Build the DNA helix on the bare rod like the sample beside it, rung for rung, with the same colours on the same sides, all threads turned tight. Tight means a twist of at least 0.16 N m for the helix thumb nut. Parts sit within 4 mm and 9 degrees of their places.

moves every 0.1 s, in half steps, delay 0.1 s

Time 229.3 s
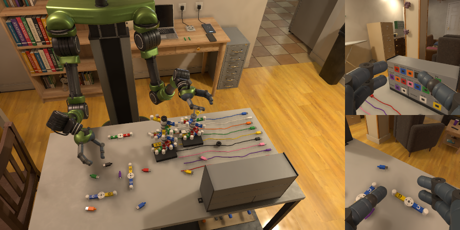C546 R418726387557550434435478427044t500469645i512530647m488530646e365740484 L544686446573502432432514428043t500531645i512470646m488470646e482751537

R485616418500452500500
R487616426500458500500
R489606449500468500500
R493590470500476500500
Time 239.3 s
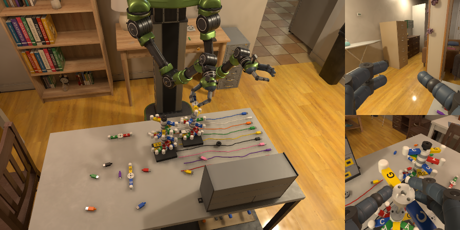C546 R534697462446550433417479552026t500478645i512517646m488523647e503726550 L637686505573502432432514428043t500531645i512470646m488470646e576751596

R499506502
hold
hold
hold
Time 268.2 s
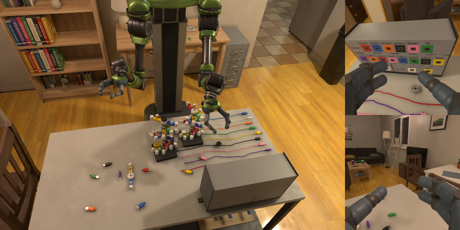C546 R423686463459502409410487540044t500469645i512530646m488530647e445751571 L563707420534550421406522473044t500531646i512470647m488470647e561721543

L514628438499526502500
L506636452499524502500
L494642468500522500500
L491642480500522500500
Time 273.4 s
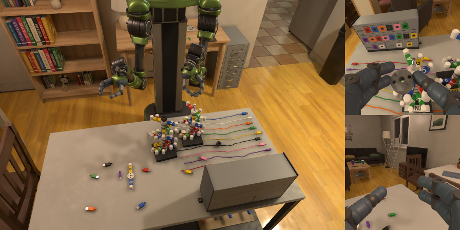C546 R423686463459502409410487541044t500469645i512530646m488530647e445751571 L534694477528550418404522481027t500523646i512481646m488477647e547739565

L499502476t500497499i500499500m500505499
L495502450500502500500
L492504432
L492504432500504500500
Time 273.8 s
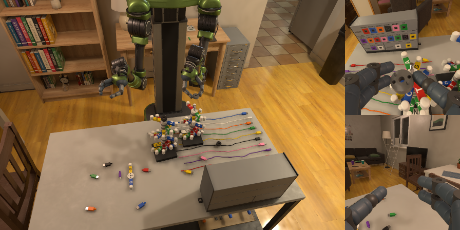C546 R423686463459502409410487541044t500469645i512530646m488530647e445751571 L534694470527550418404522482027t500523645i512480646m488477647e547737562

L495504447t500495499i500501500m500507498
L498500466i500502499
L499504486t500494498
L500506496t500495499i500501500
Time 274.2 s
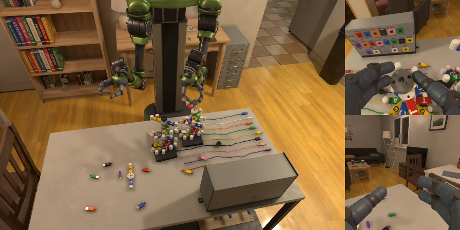C546 R423686463459502409410487541044t500469645i512530646m488530647e445751571 L533695463526550417404522483026t500522645i512481645m488477647e547735559

L502510501t500496499
L502510501
L501508503m500506498
L501508503t500497499i500499500m500506499
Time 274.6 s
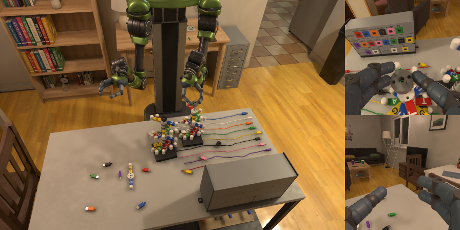C546 R423686463459502409410487541044t500469645i512530646m488530647e445751571 L533697462526550417404522483026t500522645i512481646m488477647e547735560

L501506503m500505499
L502506504t500498499
hold
Lt500496499i500501500m500507498
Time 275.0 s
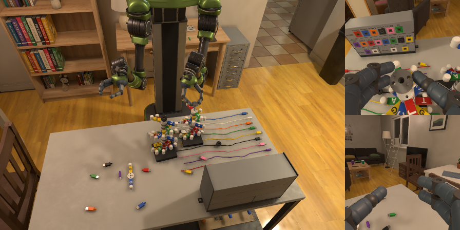C546 R423686463459502409410487541044t500469645i512530646m488530647e445751571 L533698463526550417404522483027t500522645i512480646m488477647e547736561

Lt500494499i500502500m500509498
L501498503t500493498i500503499
hold
L502498501503502502500t500497499i500499500m500506498
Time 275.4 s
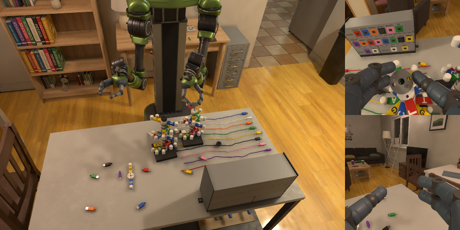C546 R423686463459502409410487541044t500469645i512530646m488530647e445751571 L533698463526550417404522483024t500521645i512483645m488477647e547736561

L503498495520506510500t500498500
L505498491536508515500t500499500i500497501m500505498
L504498493534508514500
L504500498m500505499
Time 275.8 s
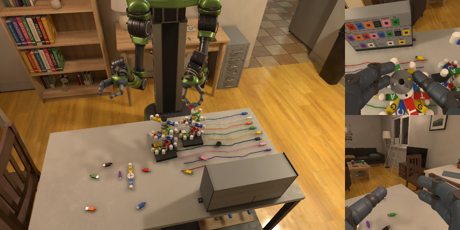C546 R423686463459502409410487541044t500469645i512530646m488530647e445751571 L533699461519563425402518490027t500522645i512481646m488477646e549731554

L502502501t500496499i500501500m500506499
L501502503t500495499m500507499
L501504503
L501506503t500496499
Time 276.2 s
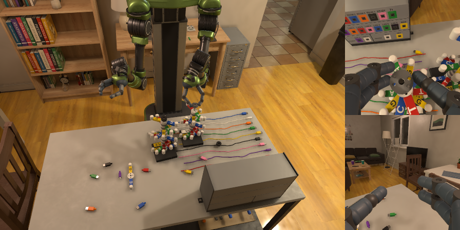C546 R423686463459502409410487541044t500469645i512530646m488530647e445751571 L533699461518566427402517491026t500522645i512481646m488477647e549730553

Lt500498499i500499500m500506498
Li500498500m500505498
Lt500499500m500505499
hold
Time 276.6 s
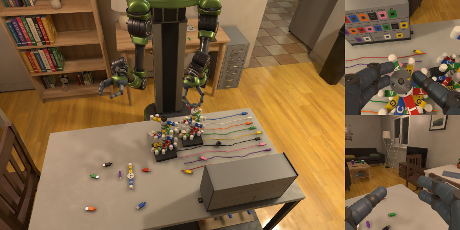C546 R423686463459502409410487541044t500469645i512530646m488530647e445751571 L533700461518566427402517491027t500522645i512480646m488477647e549730553

Lt500495499i500502500m500507498
L502502501t500494498m500508498
L502514501m500507498
L502528501t500497499i500499500m500506498
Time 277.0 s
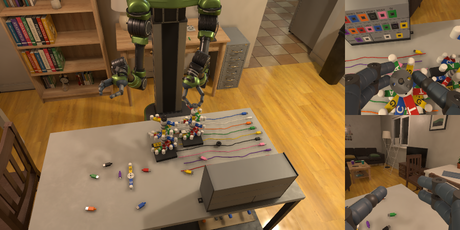C546 R423686463459502409410487541044t500469645i512530646m488530647e445751571 L533701461518566427402517491025t500521645i512481646m488477647e549731554

L501532503t500499500m500505499
L501526503
L501520503
L501516503m500506498
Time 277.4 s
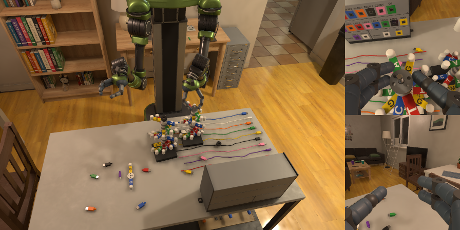C546 R423686463459502409410487541044t500469645i512530646m488530647e445751571 L533706461518566427402517491027t500522646i512480646m488477647e550733557

L501512503
hold
Lt500497499m500505499
Lm500506499
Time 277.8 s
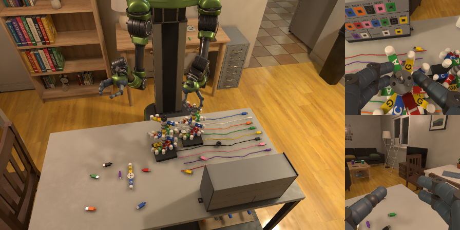C546 R423686463459502409410487541044t500469645i512530646m488530647e445751571 L533708461518566427402517491027t500522646i512480646m488477647e550734558

Lt500496499i500501500
R504502498 Lt500497499m500505499
R514518478504500500500 L501496503t500499500i500501500m500502500
R527540453513500498500 Lt500501500i500499500m500499500
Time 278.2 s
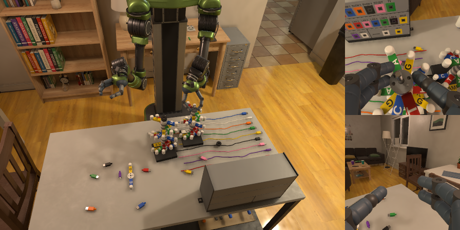C546 R423687462459503409410487541044t500469645i512530646m488530647e445751571 L533707461518566427402517491026t500522645i512481646m488477647e550734558

R540562424521500496500 L502496501t500503500i500497500m500498500
R547580404526498495500 L503492502t500501500i500499500m500501499
R549590397530498493500 L502474508t500501500i500498500m500500499
R548596395532498494500 L498454518t500506500i500494500m500495500
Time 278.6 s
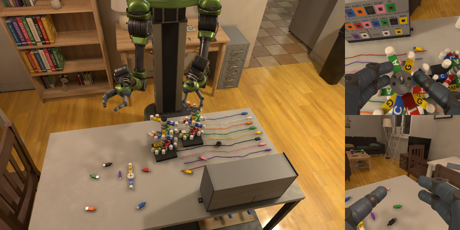C546 R430701447459517410409483538044t500469645i512530646m488530647e447749564 L533706461518566427402517491030t500524646i512479646m488476647e550734557

R545596396530498493500 L490438543t500507500i500492500m500493500
R542598397529498494500 L493434566497498501500i500493501m500495500
R542598397526498495500 L527442575490490496500
R544600398525498494500 L573454568481484493500
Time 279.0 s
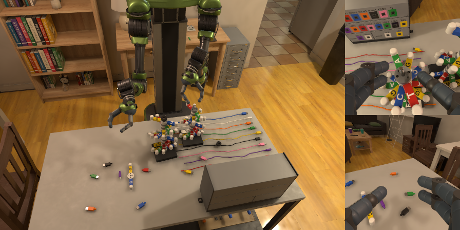C546 R438719428461534415408480534044t500469645i512530646m488530647e449745553 L532696470519564426402517489043t500531646i512471647m488470647e548732555

R547600400520498494500 L619470552476478490500i500499500
R553602401518498494500 L641482537476476490500i500499500
R556602405514498497500 L651490529477476488500
R554602411514498497500 L650494526475476487500
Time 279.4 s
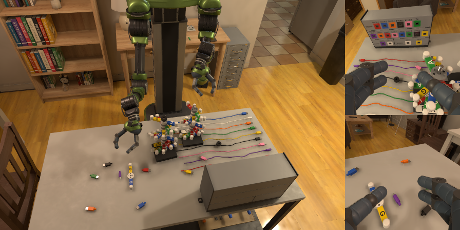C546 R447737410463545419407479531044t500469645i512530646m488530647e452739542 L555691477533552421406520474044t500531646i512470647m488470647e556737561

R546596429511500497500 L652496528474476489500
R535582451508500498500 L652498528472476488500
R520554475 L652498532472476488500
L650498535472476488500
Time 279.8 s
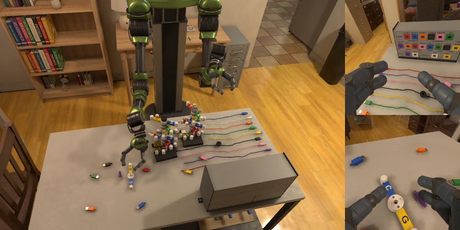C546 R453752400463550422407478530044t500469645i512530646m488530647e454733535 L582691482547536419412521458044t500531646i512470647m488470647e566744572

L645496542472474488500
L644496548472474488500
L641492556472476488500
L640490562475476487500
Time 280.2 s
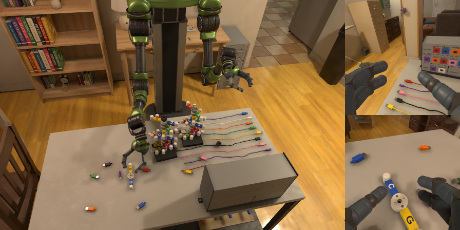C546 R454753400463550422407478530044t500469645i512530646m488530647e454733535 L607690489561519423420519442044t500531646i512470647m488470647e572749585

L635486566477478488500
L629484569478480489500
L610484562482484491500
L587488553487488494500
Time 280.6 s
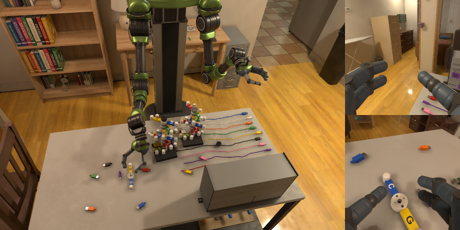C546 R454753400463550422407478530044t500469645i512530646m488530647e454733535 L630687501570505429429515431044t500531646i512470647m488470647e575751595

L550492533492492498500
L523496516
L504498505
hold
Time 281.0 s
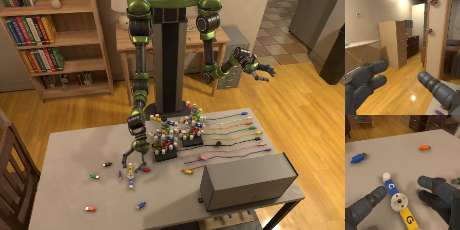C546 R453753400463550422407478530044t500469645i512530646m488530647e454733534 L637686505572502431431514428044t500531646i512470647m488470647e576751596

hold
hold
hold
L496498502
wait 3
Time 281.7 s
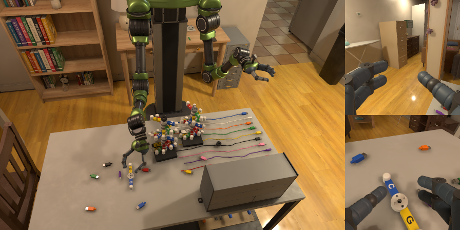C546 R454753400463550422407478530044t500469645i512530646m488530647e454733534 L637686505573502431432514428044t500531646i512470647m488470647e576751597

hold
R496524495
R493548489
R493562489
R495556492
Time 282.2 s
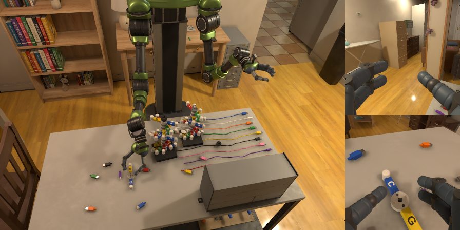C546 R453760398463550422407478530044t500469645i512530646m488530647e454732533 L637686505572502431432514428044t500531646i512470647m488470647e576751597

R498544499
R499532502t500504500i500496500m500496500
R501518503t500505500m500495500
Rt500505500i500496500m500495500
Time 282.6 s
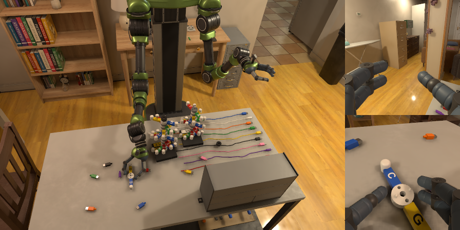C546 R453766397463550421407478530039t500471645i512528646m488527647e454732533 L637686505572502431432514428044t500531646i512470647m488470647e576751597

Rt500505500i500496500m500495500
Rt500505500i500496500m500495500
Ri500496500
Rt500505499i500496500m500495499
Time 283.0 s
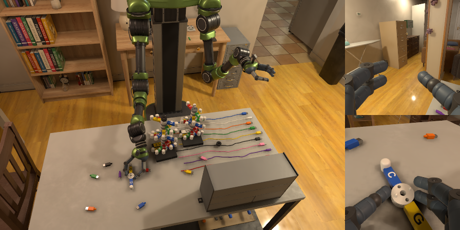C546 R453766397463549421407479530030t500476645i512523646m488523647e454732533 L637686505573502431432514428044t500531646i512470647m488470647e576751597

Rt500516494i500489497m500487496
R498500503t500525489i500483494m500479492
R498488503t500519492i500488495m500482493
R498472503t500513496i500495499m500482495
R496446502500498500500t500504500i500504502m500484496 L499498502
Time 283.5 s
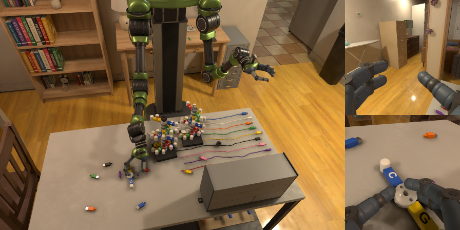C546 R453766398463550422407478530017t500483642i512508641m488526647e454732533 L637686505572502431432514428044t500531646i512470647m488470647e576751596

R491422506t500499502i500510504m500489498
R478394512500496500500t500498501i500510503m500491498
R465376519500494500500t500499500i500508502m500493498
R458364523500492500500
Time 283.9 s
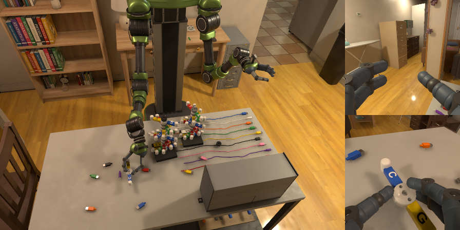C546 R451752399465550421407478528025t500478645i512517645m488524647e452733534 L637686505573502431432514428044t500531646i512470647m488470647e576751596

R461360525500490500500m500493498
R467356527500488500500t500504499i500500501m500493498
R476354528500488500500t500508498i500497500m500490498
R488354528500486500500t500510497i500495499m500489497
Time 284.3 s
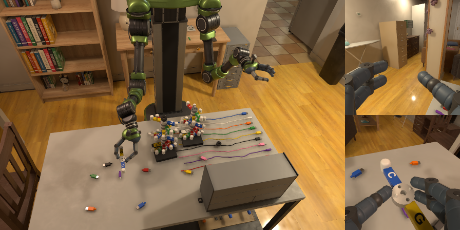C546 R444728403470550419405478522027t500477645i512520646m488523647e448730531 L636686505572502431432514428044t500531646i512470647m488470647e576751596

R502356532500482500500t500511497i500495498m500488497
R517358537500478500500t500508498i500497499m500489497
R532364543500476500500t500505499i500501500m500491497
R553376551500472500500t500503500i500503501m500492498
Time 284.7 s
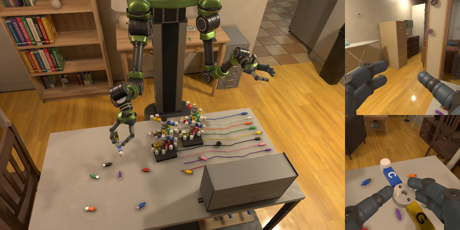C546 R445703408479550416403478511023t500479645i512515644m488524647e446723524 L636686505573502431432514428044t500531646i512470647m488470647e576751596

R571390560500470500500t500502500i500504501m500493498
R588410570500466500500t500501499i500504501
R599430579500464500500t500501500m500494499
R605454585500464500500i500502501m500495499
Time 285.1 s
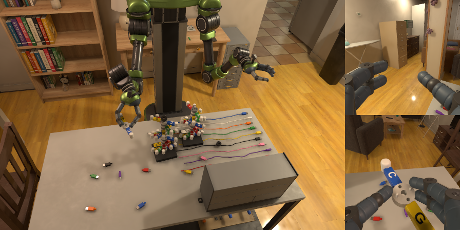C546 R458684419495550413403478493027t500477645i512519645m488523647e448719521 L636686505573502431432514428044t500531646i512470647m488470647e576751596

R610472589501464498500t500504499i500500501m500493498
R612490592501466498500t500506498i500499500
R613502595501468498500t500505499m500494499
R609514597500468500500t500503499i500500499m500495499
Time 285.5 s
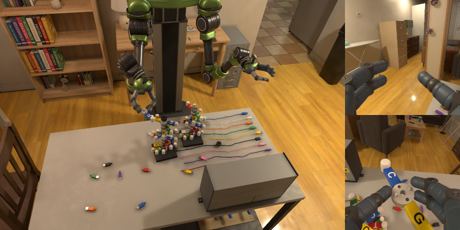C546 R477680434513550414406478473027t500477645i512520646m488523647e454722523 L637686505573502431432514428044t500531646i512470647m488470647e576751596

R606522598500470500500i500501500
R604528599500472500500t500502500m500495499
R604530599501472498500
R603534600501474498500t500503499m500494498
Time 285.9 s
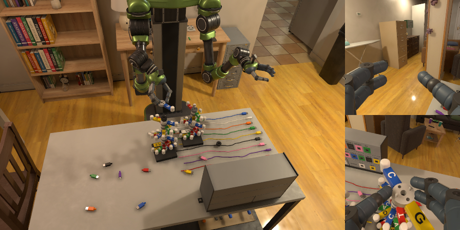C546 R496684451527550418412478458028t500477646i512520646m488523647e461729530 L637686505573502431432514428044t500531646i512470647m488470647e576751596

R601538599501476498500
R596540599500478500500t500503499m500495498
R589538592500480500500m500496499
R574532578500484500500t500504499m500495499
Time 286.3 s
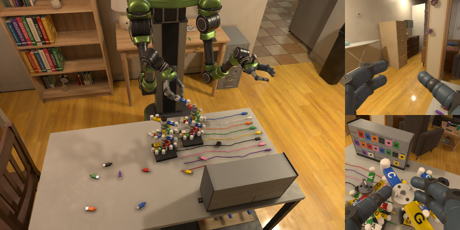C546 R514690468539550422419478446028t500477646i512520646m488523647e468736541 L637686505573502431432514428044t500531646i512470647m488470647e576751596

R555524560502488501500
R530514535
Rm500494498
R501500506501498498500
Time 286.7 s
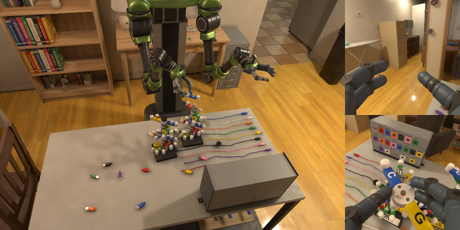C546 R523694478543550425423478440027t500477645i512520646m488523647e471739546 L637686505573502431432514428044t500531646i512470647m488470647e576751596

R499498502
hold
R502498497
R516500474
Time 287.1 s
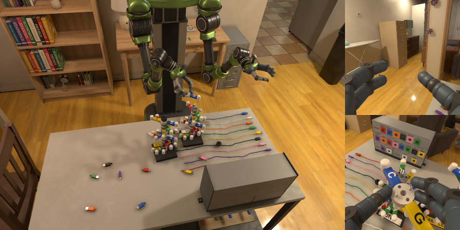C546 R524694478544550426423479440027t500477645i512520646m488523647e471739546 L637686505572502431432514428044t500531646i512470647m488470647e576751596

R533502450500502500500
R546502432
R547502430
R536500445498502499500
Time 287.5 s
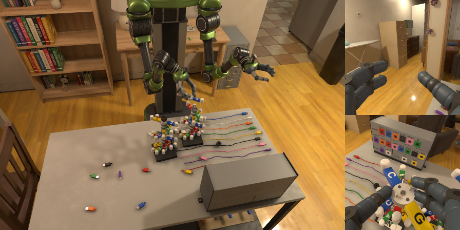C546 R530695469544551426423479440027t500477645i512520646m488523647e474735542 L637686505573502431432514428044t500531646i512470647m488470647e576751596

R522500464t500504499i500499500m500494499
R509502485498502499500t500505499m500493499
R502506497t500503499m500494499
R499510502
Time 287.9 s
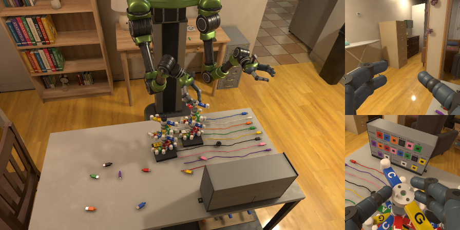C546 R534695463543550425422479441027t500477645i512519646m488523647e476734540 L637686505572502431432514428044t500531646i512470647m488470647e576751596

R499510502i500501500
R499510502
R499508502
R498506503
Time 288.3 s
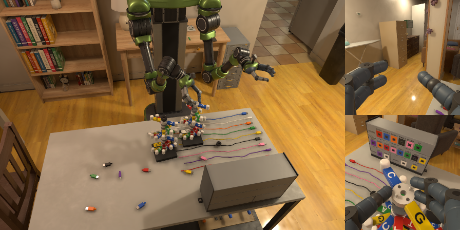C546 R534697463543550425422478441027t500477645i512520646m488523647e475735542 L637686505572502431432514428044t500531646i512470647m488470647e576751596

R496506502
hold
hold
R499500502
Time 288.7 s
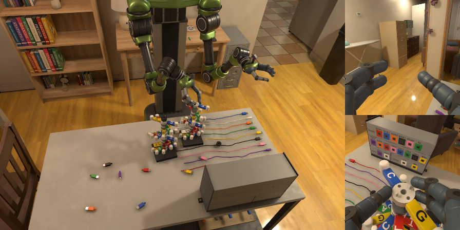C546 R534698463543550425422478441027t500477645i512520646m488523647e475736542 L637686505572502431432514428044t500531646i512470647m488470647e576751596

hold
hold
hold
hold
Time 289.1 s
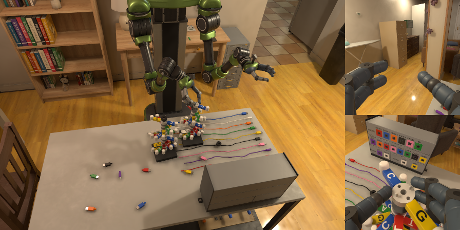C546 R534698463543550425422478441027t500477645i512520646m488523647e475736542 L637686505572502431432514428044t500531646i512470647m488470647e576751596

R496498502
hold
hold
hold
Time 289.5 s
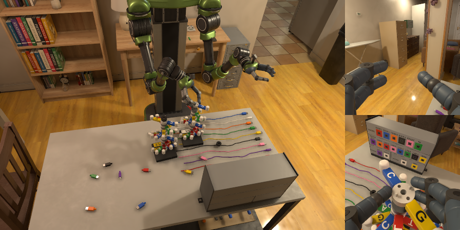C546 R534698463543550425422478441027t500477645i512520646m488523647e475736542 L637686505572502431432514428044t500531646i512470647m488470647e576751596

R496498502497504493500
R495500504496508488500
hold
R497502505
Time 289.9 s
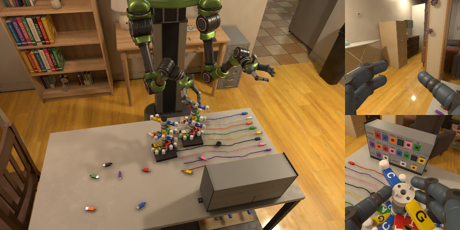C546 R533699463543547423419481444027t500477645i512520646m488523647e474738545 L637686505572502431432514428044t500531646i512470647m488470647e576751596

R498502503
R499504502
R499504502
R499506502
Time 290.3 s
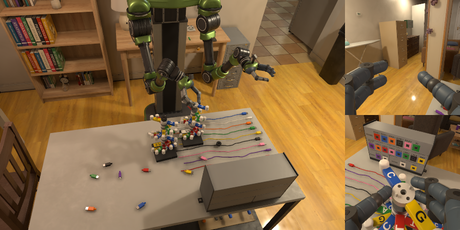C546 R533699463543546422419482444027t500477645i512520646m488523647e473738545 L637686505572502431432514428044t500531646i512470647m488470647e576751596

hold
hold
hold
R499504502
R498510503
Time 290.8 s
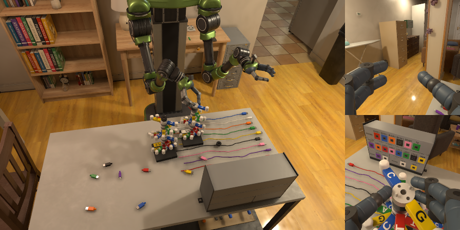C546 R533700463543546422419482444027t500477645i512520646m488523647e473738546 L637686505572502431432514428044t500531646i512470647m488470647e576751596

R498516503
R498518503
R499518502
R499520502
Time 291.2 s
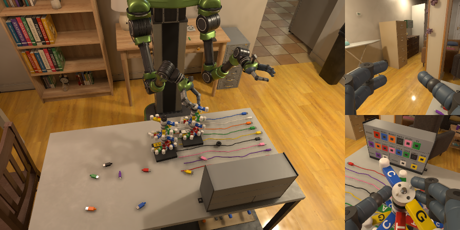C546 R533703463543546422419482444027t500477645i512520646m488523647e472740548 L637686505572502431432514428044t500531646i512470647m488470647e576751596

Ri500499500m500493498
Rt500505499i500496499m500492497
Ri500495499
Rt500506499
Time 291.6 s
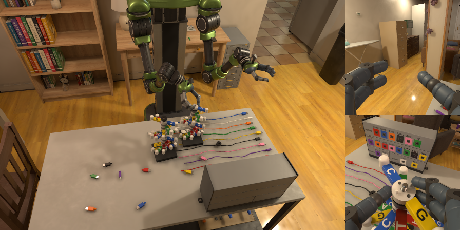C546 R533705463543546422419482444028t500477645i512521646m488522647e472741549 L637686505572502431432514428044t500531646i512470647m488470647e576751596

hold
Rt500504499i500498500m500494499
Rt500501500i500499500m500498500
Rt500499500i500501500m500501500
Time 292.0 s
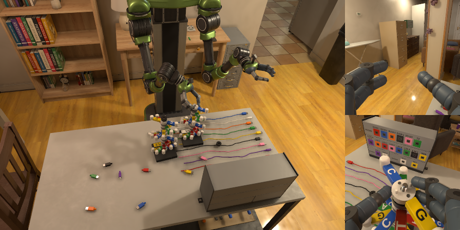C546 R533705463543546422419482444028t500477646i512521647m488523647e472741549 L637686505572502431432514428044t500531646i512470647m488470647e576751596

Rt500498500i500502500m500502500
Rt500496500i500503500m500503500
Rt500495500i500504500m500504500
Rt500493500i500508500m500507500
